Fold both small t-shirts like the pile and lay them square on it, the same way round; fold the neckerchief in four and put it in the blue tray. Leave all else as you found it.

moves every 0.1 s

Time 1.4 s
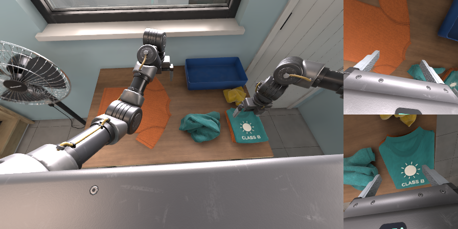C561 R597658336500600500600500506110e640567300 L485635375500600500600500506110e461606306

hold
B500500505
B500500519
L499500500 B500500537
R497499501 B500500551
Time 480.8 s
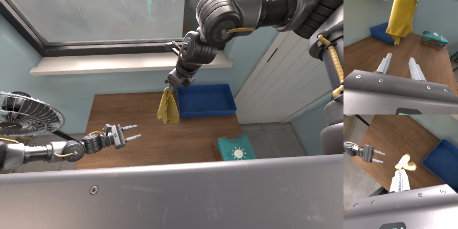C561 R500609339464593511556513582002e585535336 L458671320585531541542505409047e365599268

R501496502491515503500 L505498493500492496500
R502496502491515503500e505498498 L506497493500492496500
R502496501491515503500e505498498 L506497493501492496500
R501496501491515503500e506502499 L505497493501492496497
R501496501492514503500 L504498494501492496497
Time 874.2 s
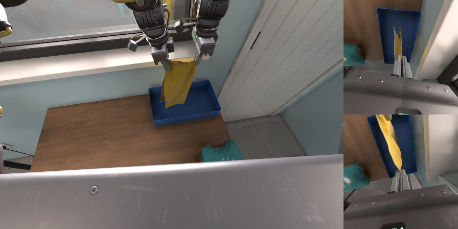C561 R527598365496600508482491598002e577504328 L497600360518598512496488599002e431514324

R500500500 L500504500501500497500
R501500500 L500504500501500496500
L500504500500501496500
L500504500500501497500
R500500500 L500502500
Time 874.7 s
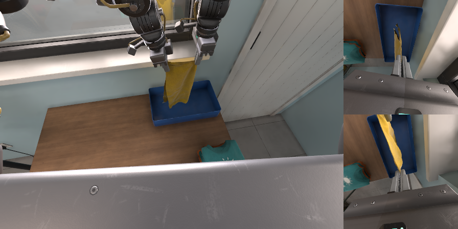C561 R527598365496600508482491598002e578504327 L497602360524596513497487599002e427516325

hold
R500500500
hold
hold
hold
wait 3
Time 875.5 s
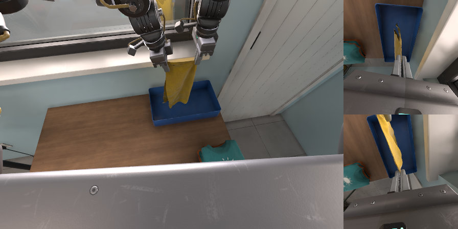C561 R527598365496600508482491598002e578504327 L497602360524596513497487599002e427517325

R499501507500499499500 L499502507
R497503516500499498500 L497504516
R494506531500499497500e473508506 L494508530500499499500
R492510541e468517510 L492510541
R492512539500500498500e471524511 L492513539500500499500
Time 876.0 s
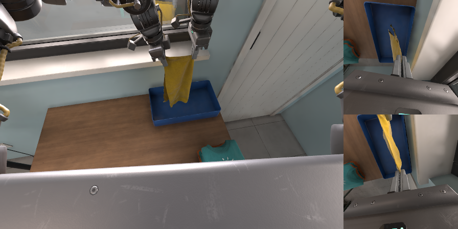C561 R525601378499600507481493598002e568508330 L494605373524596513496488599002e430520326

R495515525 L496515526
R502519494500500499500 L502520494500500499500
R508524465500500498500 L508525464
R510533448 L510533448499501499500
R509541445499500499500 L509541445
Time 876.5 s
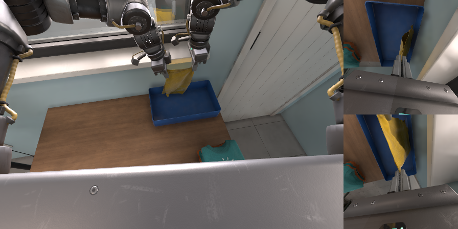C561 R527614368502600508481493598002e571516334 L496619363526596512496489599002e428528328

R509548450497500500500e517523506 L508548449497501500500
R508551455497500500500 L508551454
R507549460497500500500 L508549460497501499500
R506543466497500500500 L506543467497501499500
R504532477497500499500 L504533476497501499500
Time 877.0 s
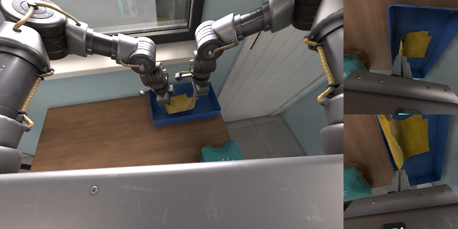C561 R530638347502600503481498598002e577530336 L500642342527596507498493600002e428545330

R502522486497500499500 L502523486
R501511494 L500512494498500500500
L500504499499500500500
hold
hold
